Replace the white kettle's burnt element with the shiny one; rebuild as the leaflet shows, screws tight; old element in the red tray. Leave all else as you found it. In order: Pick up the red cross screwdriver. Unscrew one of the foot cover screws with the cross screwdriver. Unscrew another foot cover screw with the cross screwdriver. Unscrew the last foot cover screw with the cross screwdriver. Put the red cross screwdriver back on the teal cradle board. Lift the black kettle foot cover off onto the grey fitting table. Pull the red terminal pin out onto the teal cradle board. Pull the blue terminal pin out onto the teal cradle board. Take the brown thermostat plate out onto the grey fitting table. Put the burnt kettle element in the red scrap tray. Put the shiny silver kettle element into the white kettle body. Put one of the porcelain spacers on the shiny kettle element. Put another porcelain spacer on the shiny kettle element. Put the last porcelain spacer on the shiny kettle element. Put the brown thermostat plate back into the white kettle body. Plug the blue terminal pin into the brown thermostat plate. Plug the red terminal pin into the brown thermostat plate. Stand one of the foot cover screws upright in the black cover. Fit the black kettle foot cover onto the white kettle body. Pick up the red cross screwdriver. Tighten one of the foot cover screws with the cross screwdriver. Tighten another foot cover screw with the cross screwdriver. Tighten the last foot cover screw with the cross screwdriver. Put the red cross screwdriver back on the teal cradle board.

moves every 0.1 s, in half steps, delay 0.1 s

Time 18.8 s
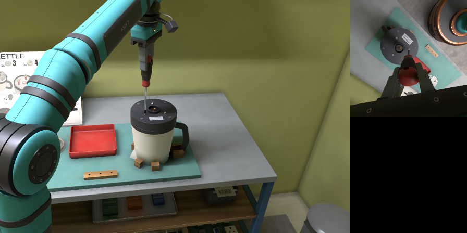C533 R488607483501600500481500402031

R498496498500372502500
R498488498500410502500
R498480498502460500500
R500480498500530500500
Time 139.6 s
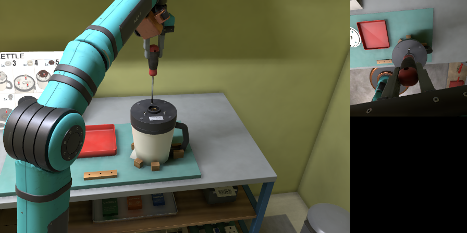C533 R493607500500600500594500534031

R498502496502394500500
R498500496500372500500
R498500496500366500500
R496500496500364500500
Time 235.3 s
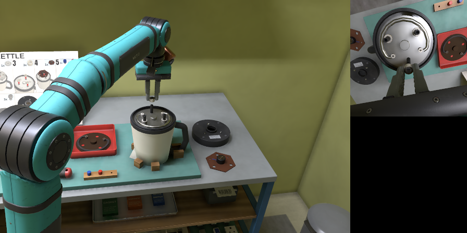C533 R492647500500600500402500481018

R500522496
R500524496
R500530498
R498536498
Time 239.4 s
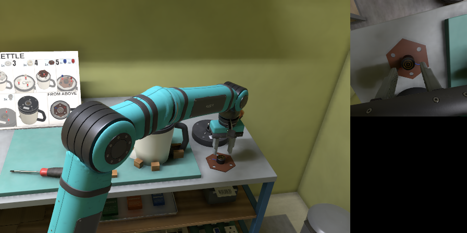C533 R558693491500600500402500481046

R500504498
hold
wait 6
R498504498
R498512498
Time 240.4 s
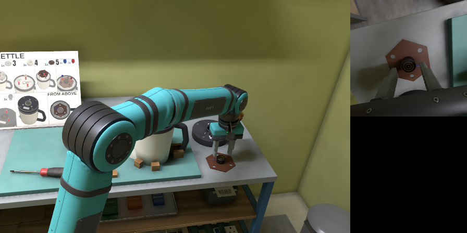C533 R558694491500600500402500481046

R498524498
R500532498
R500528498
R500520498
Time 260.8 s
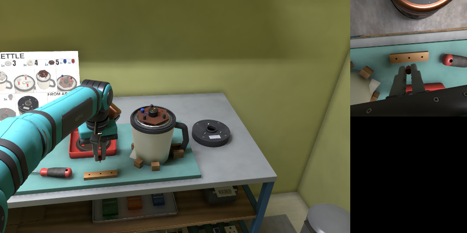C533 R454678461500600500405500468011

R515364508500526500500
R521362512500528500500
R530370519500530500500
R547384533500530500500
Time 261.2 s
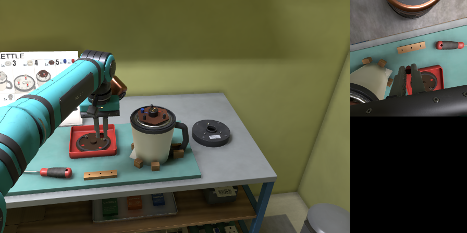C533 R456655463500600500402500483011

R565408547500532500500
R586434562500532500500
R599460571498530500500
R608480578498528500500
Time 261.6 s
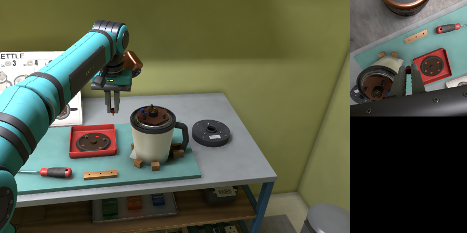C533 R468637472500600501400500504011

R612496581500528498500
R612506581500528498500
R606514576500526498500
R599522571500524498500
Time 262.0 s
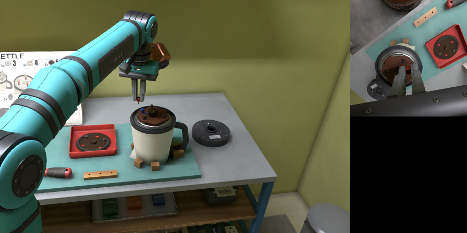C533 R485636484500600500402500518011

R580530559502520498500
R558538541502516498500
R534536524
R517532510500504500500
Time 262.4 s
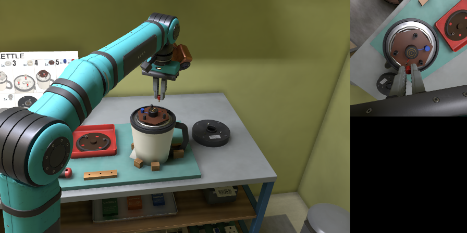C533 R500642496500600500405500532011

R508520503
R502510498
hold
hold
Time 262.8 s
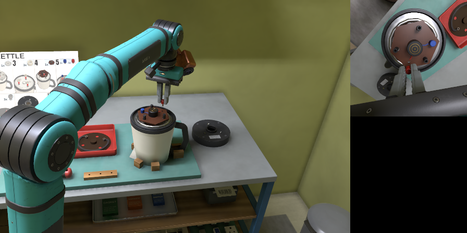C533 R502646497500600500405500532011

hold
R500498498
R500500498
R500508498
R498516498
R498522498
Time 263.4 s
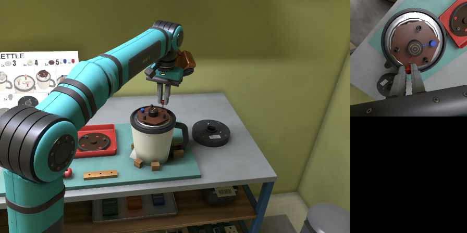C533 R502647497500600500405500532011

R498522498
R500518498
R500516498
R500514496
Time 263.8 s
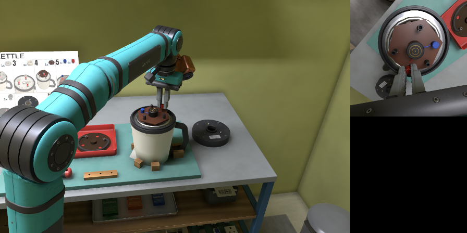C533 R502650497500600500405500532011

R498516498
R498518498
R498516498
R500514498
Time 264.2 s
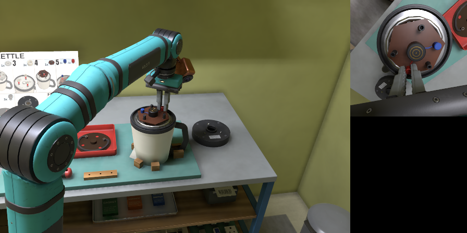C533 R502653497500600500405500532011

hold
R500500498
R498496498
hold
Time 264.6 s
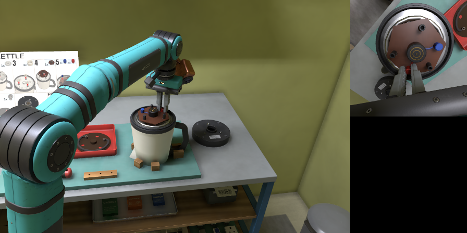C533 R502654497500600500405500532011

R498494498
hold
hold
R500496498502500500514
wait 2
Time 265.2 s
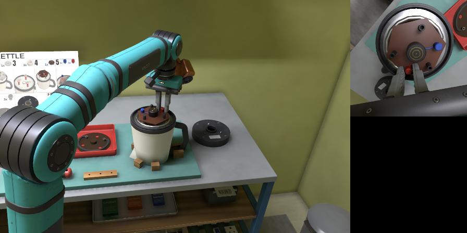C533 R502653497500600500405500532025

hold
R498490498
R498478498
R502462500500500500535
R510448503500498500500
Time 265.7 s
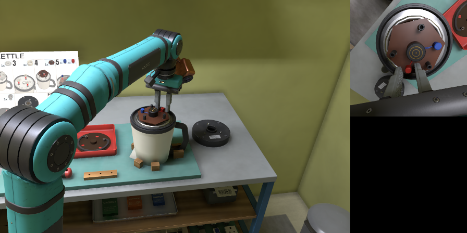C533 R502652497500600500405500532025

R525450513500494500500
R542462525500490500500
R564480541500486500500
R583494555500482500500
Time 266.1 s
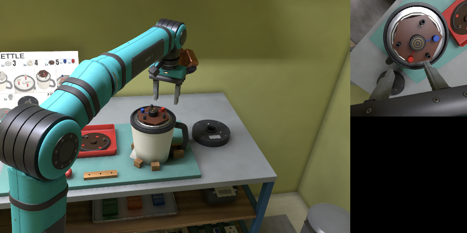C533 R505645499500600500405500530060

R598514563500478500500
R600534565500474500500
R596554561500474498500
R586572556500474498500
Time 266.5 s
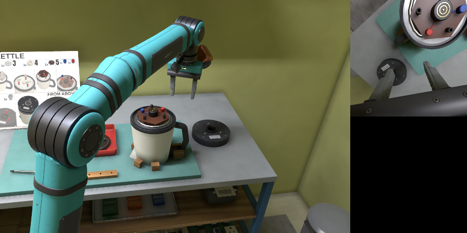C533 R521646510499600500402499518060

R579584553500474498500
R577592549500474500500
R577594549502474500500
R575594548502476500500
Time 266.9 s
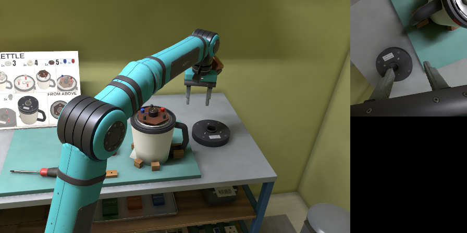C533 R537662521500600499400500500060

R571590546502476498500
R566588543500478498500
R553578534500482498500
R536568522500488500500
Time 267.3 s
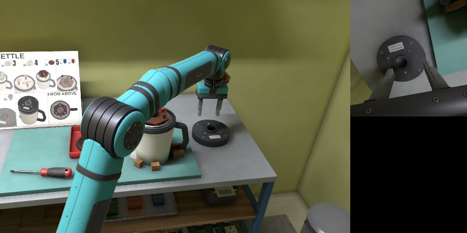C533 R548677528500600500401500487060

R519552510502494500500
R508538503
R502522500
hold
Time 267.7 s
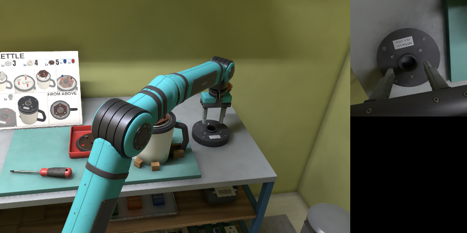C533 R553687532500600500402500482060

hold
hold
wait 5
R498502496
R498510496
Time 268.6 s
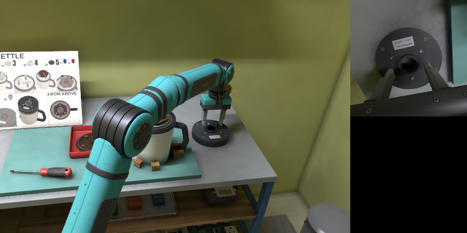C533 R553689532500600500402500482060

R498520496
R498526498
R498524498
R498518498
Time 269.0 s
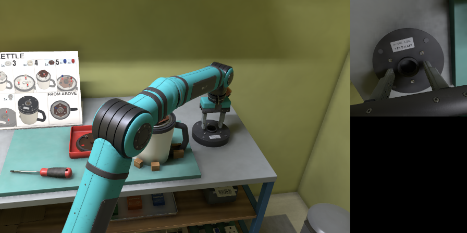C533 R553694532500600500402500482060

hold
hold
hold
R500496498500500500460
R500498498500500500460
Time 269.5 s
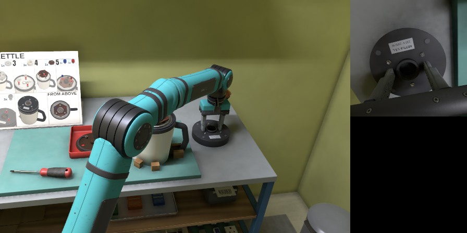C533 R553695532500600500402500482060

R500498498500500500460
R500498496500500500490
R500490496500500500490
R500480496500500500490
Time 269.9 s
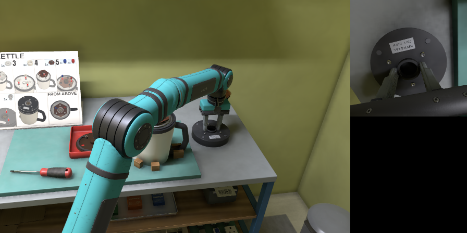C533 R553695532500600500402500482045

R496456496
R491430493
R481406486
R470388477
